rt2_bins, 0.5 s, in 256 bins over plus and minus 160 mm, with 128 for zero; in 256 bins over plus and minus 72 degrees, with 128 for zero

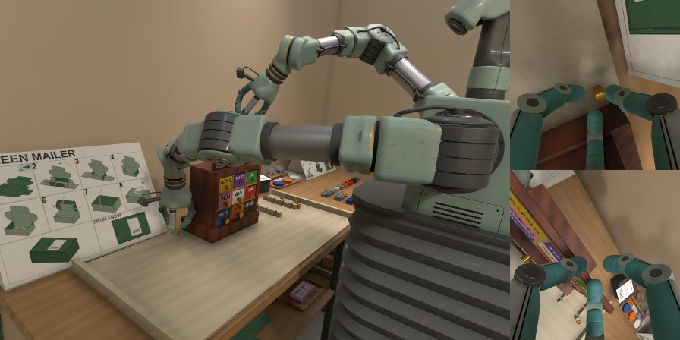R 614 -27 387, 65 0 -76, 38 -87 32, 22, tips 0 -18 146, 17 9 146, -17 9 146. L 692 154 46, 18 -21 -96, 97 18 14, 25, tips 0 21 147, 18 -10 147, -18 -10 147. Base. Camera 15 739 456, 56 -80 -24, -80 -59 9

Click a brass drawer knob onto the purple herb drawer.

0 128 128 128 128 128 128 195 128 128 127 128 128 128 128 128 128 130 127 118 128 128 128 224 128 124 127 124 130 127 133 130 127 128 128 128
